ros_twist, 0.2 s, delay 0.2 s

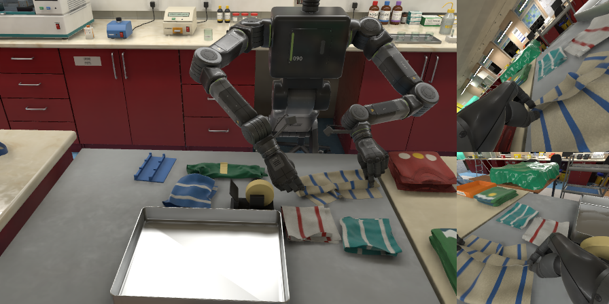R 606 -73 834, -16 56 -81, 98 17 -8, 0, tips 9 42 124, 17 48 125, 6 45 63, -10 43 56, -22 42 51. L 558 150 822, 34 16 -93, -92 -16 -36, 0, tips 15 -39 125, 16 -53 126, 7 -44 64, -10 -41 57, -21 -40 52. Base. Camera 1567 -259 1520, -86 -3 -51, -3 100 0

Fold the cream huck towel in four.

right_twist: {linear: {x: -0.019, y: -0.004, z: 0.022}, angular: {x: -0.27, y: -0.14, z: -0.06}}
right_gripper: {position: 0.000}
right_thumb: {thumb_x: 0.000, thumb_y: 0.000, thumb_z: 0.000}
right_index: {index_x: 0.000, index_y: 0.000, index_z: 0.000}
right_middle: {middle_x: 0.000, middle_y: 0.000, middle_z: 0.000}
right_ring: {ring_x: 0.000, ring_y: 0.000, ring_z: 0.000}
right_little: {little_x: 0.000, little_y: 0.000, little_z: 0.000}
left_twist: {linear: {x: -0.003, y: -0.002, z: 0.038}, angular: {x: -0.13, y: 0.18, z: -0.14}}
left_gripper: {position: 0.001}
left_thumb: {thumb_x: 0.000, thumb_y: 0.000, thumb_z: 0.000}
left_index: {index_x: 0.000, index_y: 0.000, index_z: 0.000}
left_middle: {middle_x: 0.000, middle_y: 0.000, middle_z: 0.000}
left_ring: {ring_x: -0.005, ring_y: -0.010, ring_z: -0.005}
left_little: {little_x: 0.000, little_y: 0.000, little_z: 0.000}
cmd_vel: {linear: {x: 0.000, y: 0.000}, angular: {z: 0.00}}
